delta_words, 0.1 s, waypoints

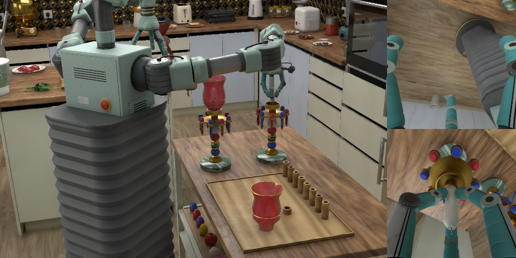R 296 597 2004, 1 100 -1, -96 1 -30, 13, tips 0 -15 146, 12 7 146, -12 7 146. L -201 434 2174, 0 100 0, 83 0 -55, 142, tips 0 82 147, 71 -41 147, -71 -41 147. Base. Camera 883, -1 34 94, 100 4 0

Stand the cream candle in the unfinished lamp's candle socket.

R up 1 close 12t500501500i499500500m501500500 L right 0 tipaway 0 B500500500
